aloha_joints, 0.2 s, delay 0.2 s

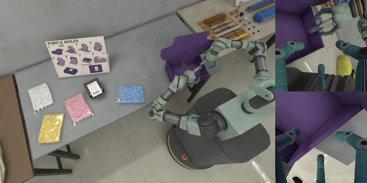R joints 88 43 -79 112 -126 117 -62, 461 -180 876, 1 8 -100, 4 -100 -8, 78, tips 0 -58 146, 38 21 146, -35 19 147. L joints 45 29 -32 134 -128 85 -26, 402 -15 960, 18 -89 -42, 6 -42 91, 74, tips 0 44 147, 38 -28 146, -38 -22 147. Torso joints 247. Base. Camera 26 657 1978, 39 -20 -90, -46 -89 0
[0.794, 0.507, -0.555, 2.343, -2.234, 1.492, -0.447, 0.52, 0.000, 0.044, 0.147, 0.038, -0.028, 0.146, -0.038, -0.022, 0.147, 1.535, 0.745, -1.384, 1.949, -2.199, 2.035, -1.084, 0.55, 0.000, -0.058, 0.146, 0.038, 0.021, 0.146, -0.035, 0.019, 0.147, 0.247, 0.000, 0.000, 0.000]

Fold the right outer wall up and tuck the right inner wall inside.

[1.319, 0.752, -0.788, 2.142, -2.007, 1.961, -0.747, 0.51, 0.000, 0.044, 0.147, 0.038, -0.023, 0.146, -0.038, -0.021, 0.147, 1.621, 0.621, -1.304, 2.091, -2.165, 2.196, -0.708, 0.54, 0.000, -0.048, 0.147, 0.039, 0.022, 0.146, -0.039, 0.022, 0.147, 0.248, 0.000, 0.000, 0.000]
